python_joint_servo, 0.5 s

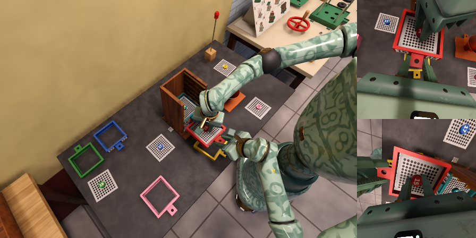R joints 71 -3 -68 58 97 -117 10, 524 27 166, -2 0 -100, 100 -9 -2, 26. L joints 45 39 -66 121 50 -79 61, 454 73 161, 52 -38 -77, -58 -81 0, 31. Torso joints 366. Base. Camera 564 385 895, 10 -46 -88, -98 -19 -1
right.servo_j([1.240, -0.059, -1.193, 1.006, 1.697, -2.041, 0.166])
right.gripper.move(0.026)
left.servo_j([0.787, 0.672, -1.149, 2.117, 0.879, -1.379, 1.061])
left.gripper.move(0.031)
torso.move(0.366)
base.move(0.000, 0.000, 0.000)

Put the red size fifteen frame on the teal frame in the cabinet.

right.servo_j([1.250, -0.064, -1.198, 1.009, 1.707, -2.059, 0.185])
right.gripper.move(0.042)
left.servo_j([0.782, 0.673, -1.148, 2.121, 0.868, -1.372, 1.062])
left.gripper.move(0.016)
